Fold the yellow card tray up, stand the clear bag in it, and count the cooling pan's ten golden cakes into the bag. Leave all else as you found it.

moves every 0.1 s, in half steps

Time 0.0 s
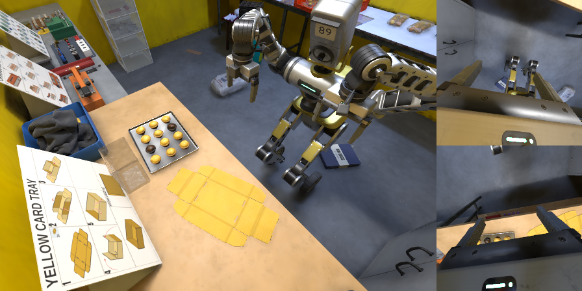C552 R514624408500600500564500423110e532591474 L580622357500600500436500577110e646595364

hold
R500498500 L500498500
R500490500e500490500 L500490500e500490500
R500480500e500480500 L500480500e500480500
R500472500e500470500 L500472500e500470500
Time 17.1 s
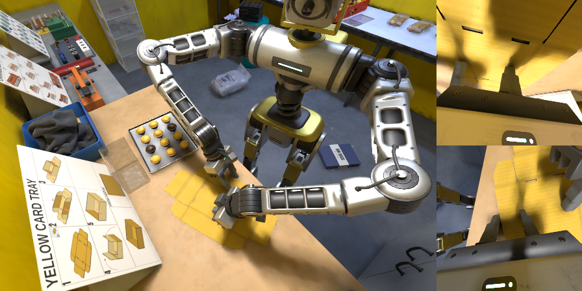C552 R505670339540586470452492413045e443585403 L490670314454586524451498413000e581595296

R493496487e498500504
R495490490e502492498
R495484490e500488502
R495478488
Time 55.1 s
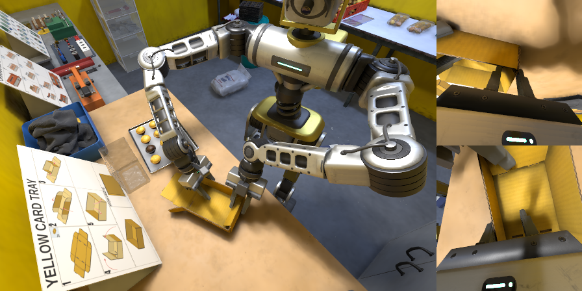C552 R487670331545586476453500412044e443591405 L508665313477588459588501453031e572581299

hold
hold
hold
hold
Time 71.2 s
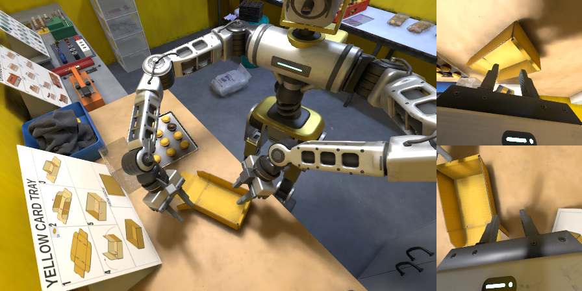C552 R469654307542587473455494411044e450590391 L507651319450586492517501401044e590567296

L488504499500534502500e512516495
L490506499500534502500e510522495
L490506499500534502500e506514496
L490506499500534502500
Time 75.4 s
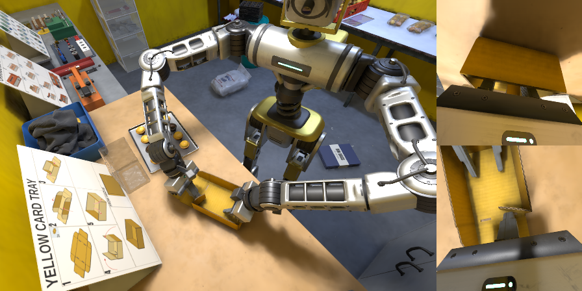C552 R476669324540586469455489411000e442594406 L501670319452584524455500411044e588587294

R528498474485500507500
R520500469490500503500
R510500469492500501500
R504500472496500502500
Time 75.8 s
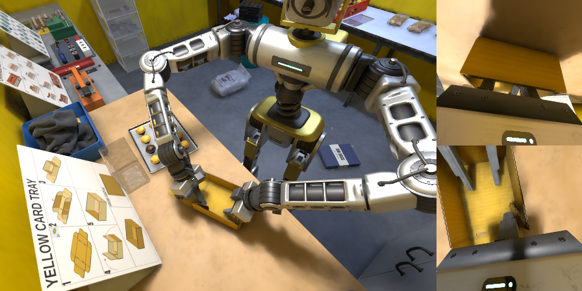C552 R480669318537585463455481412000e444593403 L501670319452584524455500411044e588587294

R501500480
hold
R495502508
R492502524502500498500
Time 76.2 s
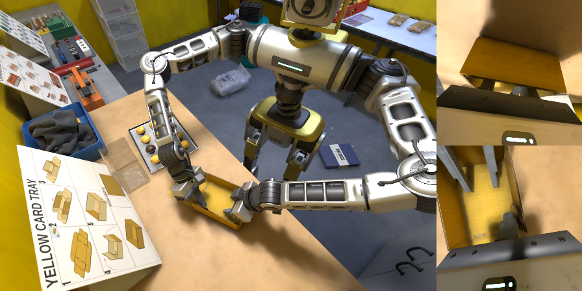C552 R480669318537585463456481412000e444593402 L501670319452584524455500411044e588587294

R484504535508500495500
R473504536515500493500
R462504527523502490500
R457504515527508488500
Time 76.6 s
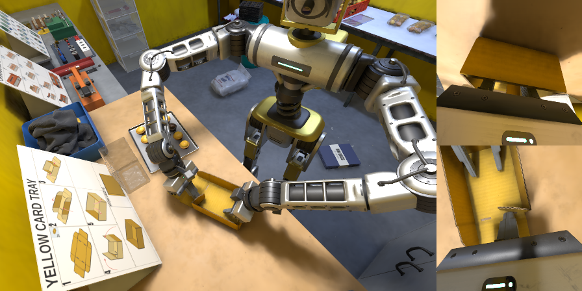C552 R474669325542587474453496412000e442594406 L501670319452584524455500411044e588587294

R456500533525514488500
R455498571519522491500e476482560
R465498598513528493500e470474592 Le492500501
R485498607511530493500
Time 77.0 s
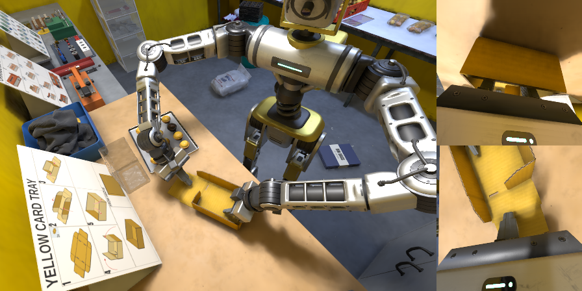C552 R466668342544587477438510422000e439592417 L501670319452584524455500411044e588587294

R513500597512528495500
R549502579512528495500
R568502539511528493500
R569502491511528493500
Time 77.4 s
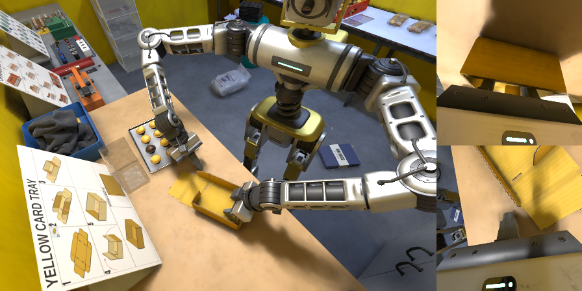C552 R477669355543587474424519438000e437588431 L501670319452584524455500411044e588586294

R535504458513528491500
R485502449515528491500
R468500446517528491500e507498452
R482500441519528489500
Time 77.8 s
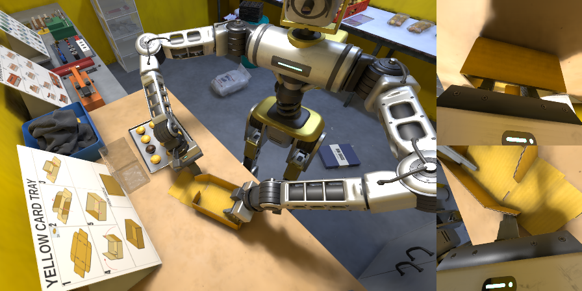C552 R476669344543587475414531459000e438588421 L501670319452584524455500410044e588586294

R502500442521528489500
R517502451521528489500
R529502464521530489500
R536502474523530490500
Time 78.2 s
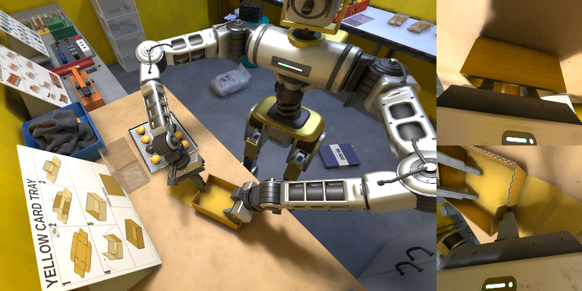C552 R481669334546587479411543484000e441588409 L501670319452584524455500410044e588586294

R537502486521528491500
R534502496517528493500
R532502504515528493500
R525502510512528495500
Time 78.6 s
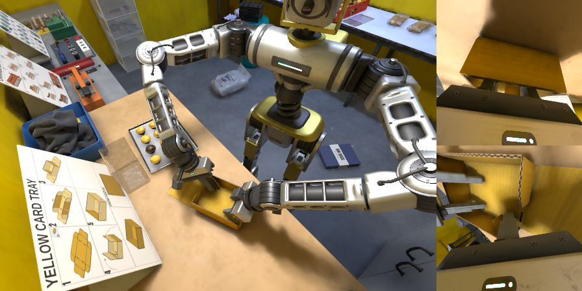C552 R488669334546587481413549509000e443586404 L501670319452584524455500410044e588586294

R517502509512528495500
R508502505512528495500
R494502498512528495500
R477502488512528495500
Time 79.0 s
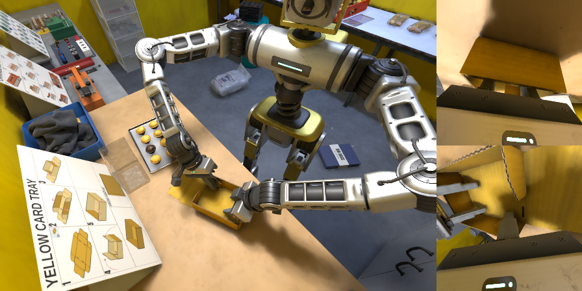C552 R488669334545587478419550532000e443584404 L501670319452584524455500410044e588586294

R461502487508522495500
R454502499
R455502511
R460502521e490496525
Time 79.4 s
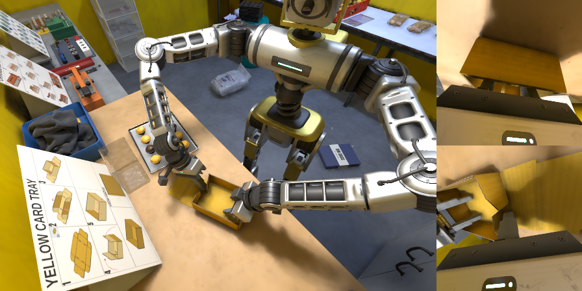C552 R479669335545586478423550539000e441585407 L501670319452584524455500410044e588586294

R446496520503500510500
R419484511510500523500
R403482509516500531500e502470500
R399492517518500533500e500486504
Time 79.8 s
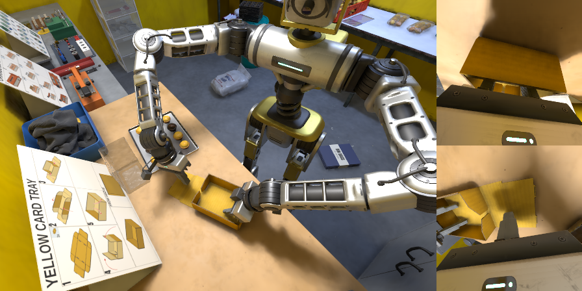C552 R462666339529595485416533543000e441580410 L501670319452584524455500410044e588586294

R402500527518500533500e497496510
R411504534516500533500e495496512
R438502526512500525500e497496510
R473500512e500498500
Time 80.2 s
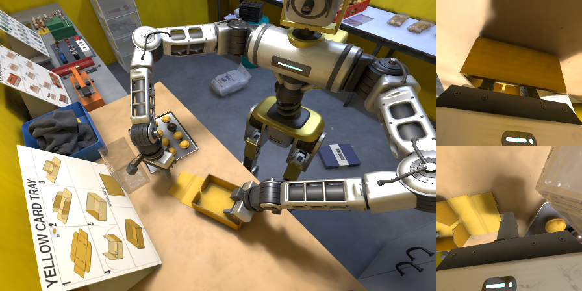C552 R446666346510599495411511545000e440579412 L501670319452584524455500410044e588586294

hold
hold
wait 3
R500504500
hold
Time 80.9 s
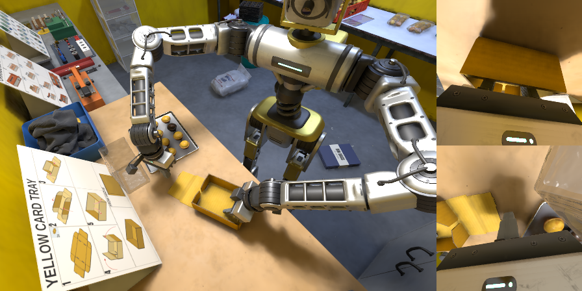C552 R446666346509599495411510545000e440579412 L501670319452584524455500410044e588586294

hold
R498504498500500502530
R494514500505498512500e503506486
R490526499511498521500e508512472
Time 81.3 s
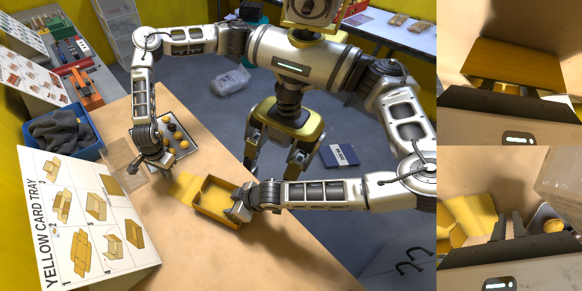C552 R445668346505600497411506545030e441579411 L501670319452584524455500410044e588586294

R496526498511498519500e508512470
R502520496505500512500
R506512494502500506500
R513506493
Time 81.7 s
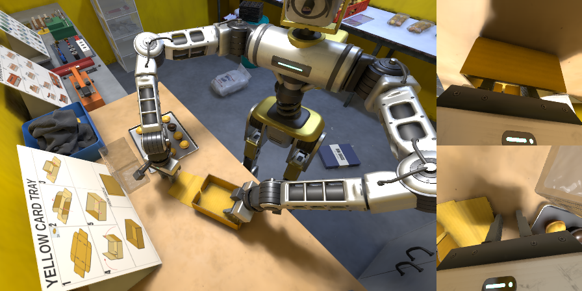C552 R445672345495600502410495544029e442581406 L501670319452584524455500410044e588586294

R515504491
R515504493
R512498495
R512492495
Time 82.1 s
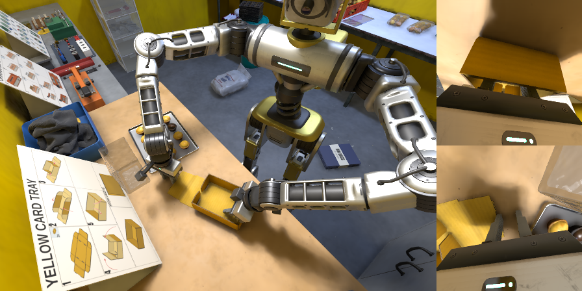C552 R447671345494600503411494544029e443580405 L501670319452584524455500410044e588586294

R513484493497500492500
R515480493495500486500
R519478491493498481500
R519480489491498481500
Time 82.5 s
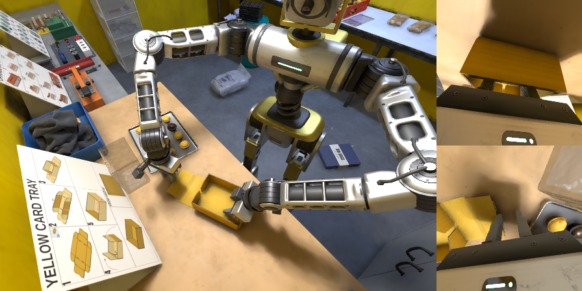C552 R448667344501600500410501544029e442580408 L501670319452584524455500411044e588586294

R523482488491500479500
R527486488491500481500
R531492484493500487500
R535502482
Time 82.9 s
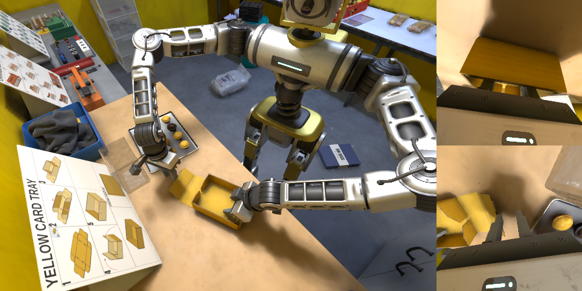C552 R451663343511599494411512544028e440580411 L501670319452584524455500411044e588586294

R539510481498498494500
R533510482498500494500
R531496484497500492500
R533484484495500488500
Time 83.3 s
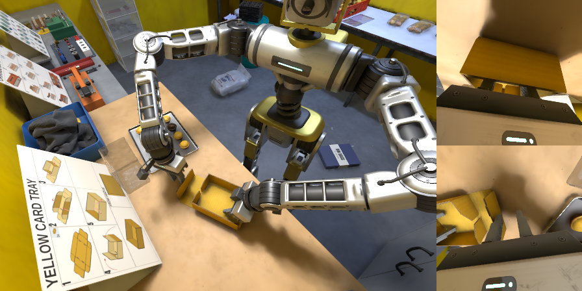C552 R458664339515599493412517544030e441581408 L501670319452584524455500411044e588586294

R533478484493500483500
R531478484491500483500
R535482482491500481500
R539486481491498479500
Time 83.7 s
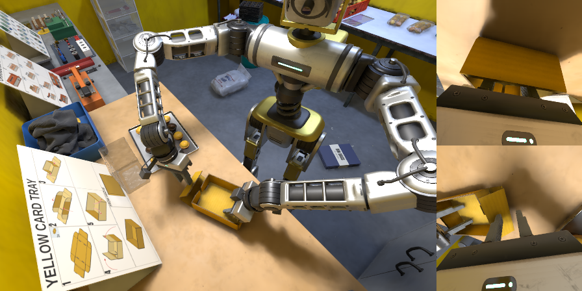C552 R466659335527595486415530542030e441582409 L501670319452584524455500411044e588586294

R541494481491498481500
R541500481493500485500e503506490
R539504481497500492500
R533510482496500496500
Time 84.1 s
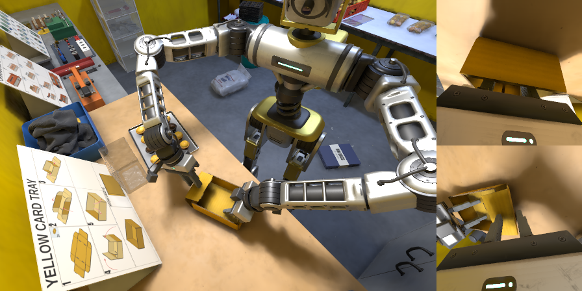C552 R475658331537591482418541540030e441583408 L501670319452584524455500411044e588586294

R529514486486500503500
R525514490475500514500
R514514495478502525500
R506516500488504531500
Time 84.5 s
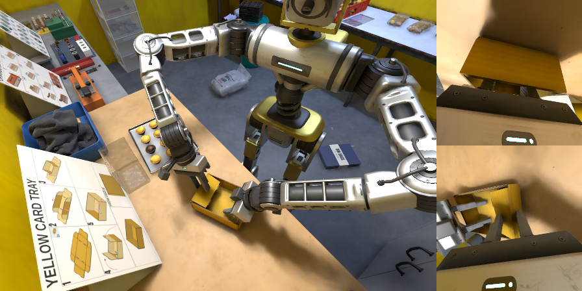C552 R480660329528591469414538535031e442581408 L501670319452584524455500411044e588586294

R504518504494506536500
R502522506494508536500
R499522508492508534500e512498475
R495520508492508534500e507520480
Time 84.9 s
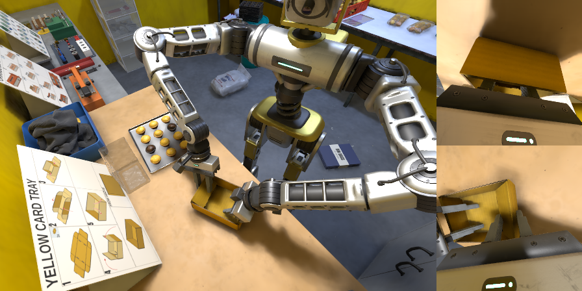C552 R481663330501593463409517538030e445576402 L501670319452584524455500411044e588586294

R491516507492512534500
R490514505492512532500
R492508501493508520500
hold
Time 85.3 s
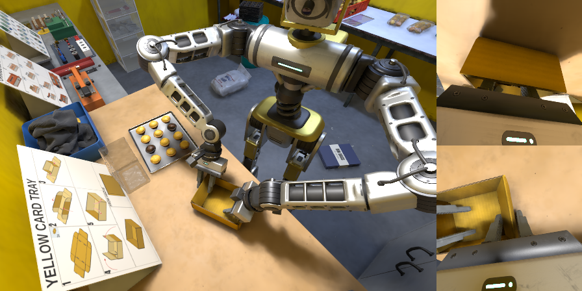C552 R480665331480588458410501544031e447579397 L501670319452584524455500411044e588586294

hold
R494502500502500500477
hold
hold
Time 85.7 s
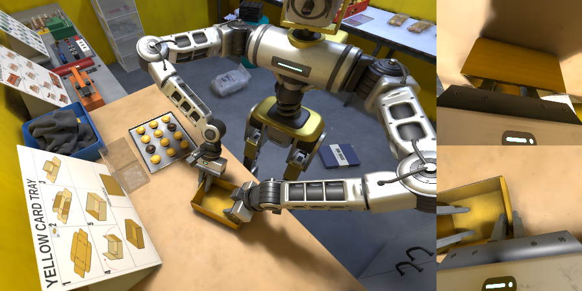C552 R479665332479588458410500545013e446579398 L501670319452584524455500411044e588586294

hold
hold
L502516500
L502512500
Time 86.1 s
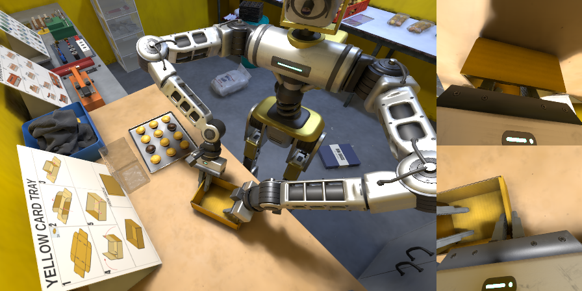C552 R479665332479588458410500545012e446579398 L501670319452584524455500411044e588586294

R502502496500498500504 L502498500
L502478498
L500442494498500496500
L495416488496500494500
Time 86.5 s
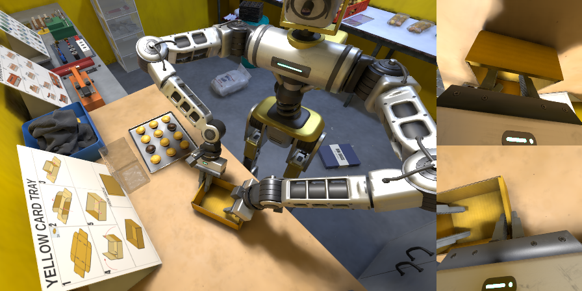C552 R480666331480588457410501544011e446579397 L501664318454585524455500410044e589582294

L472424476495500490500
R498502500502500500504 L444448468493500487500
L415474480489500487500e408482524
L400494495487500489500e387490536
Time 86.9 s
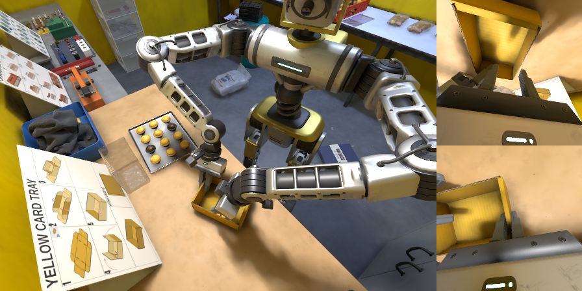C552 R480666331480588458410500544011e446579397 L490652313461590518455499411044e578576297

L403508513487500489500
L420520525491498489500
L453528519496498494500
L481532507
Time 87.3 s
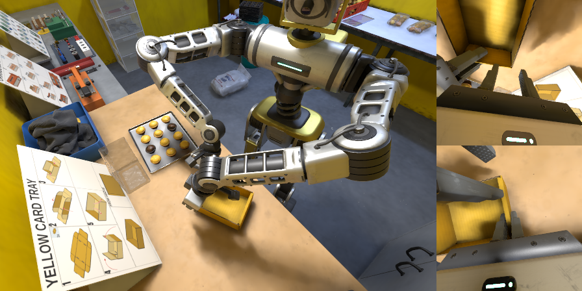C552 R479666331480588458410500544010e446579397 L473655317468594512455497411044e559579306

R500504498 L498532500
L502530500
R500508498 L502538498
L504546498
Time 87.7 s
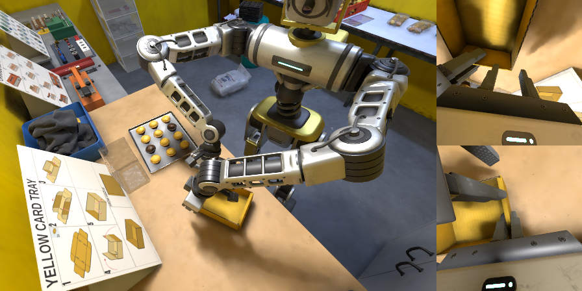C552 R479666332479588458410500544009e446579397 L473657317466593513456497410044e558581306

R502508498 L504548498
hold
L502542498494500496500
L502544498
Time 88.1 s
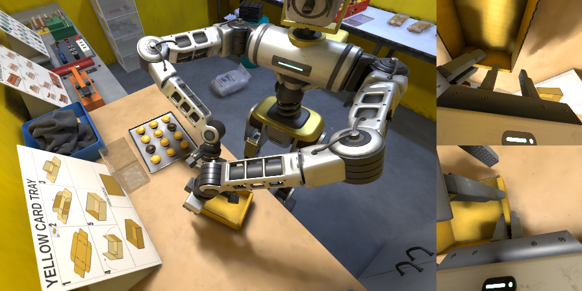C552 R479666332479588458410500544009e446580397 L473658317466593514455498410044e559582306

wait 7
L502546498
hold
hold
L502548498
hold
hold
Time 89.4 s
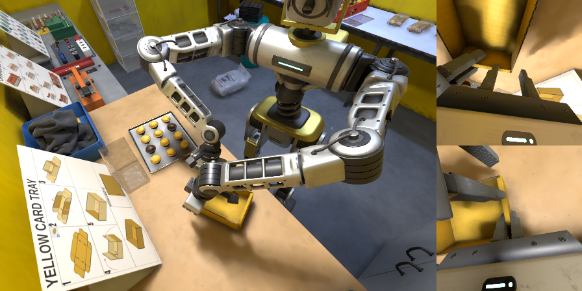C552 R479666332479588458410500544009e446580397 L473658317466593515455498411044e559583306

R502500498500500500540 L502520498
R500496498500500500540 L504494496
R498492498500500500520 L513468489
R502490504 L523444482
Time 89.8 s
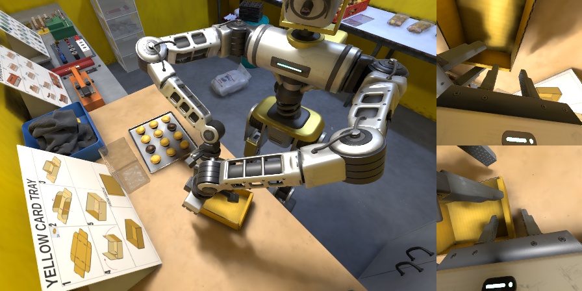C552 R479666331480588458410500544050e446579398 L474655316468594513455497411044e560579305

R507476513 L544444475
R509458521 L560454470
R512442529e495460522 L572458467
R514432531e496452526 L576458469
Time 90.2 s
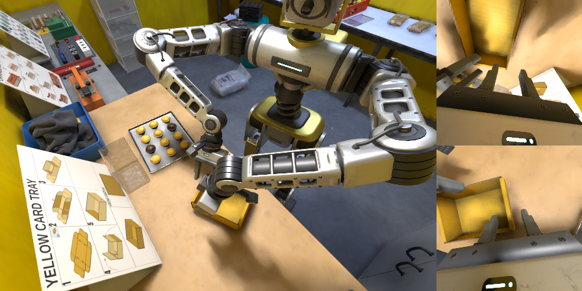C552 R481657336480588458410500544050e445574401 L486644310468594512456496410044e573571300

R503430518502502498500e498454528 L561452480
R482434505504506496500e498458532 L547448493500500496500
R450438497509510493500 L562462498499500492500
R424444495513516491500 L590478496497500490500e572468497
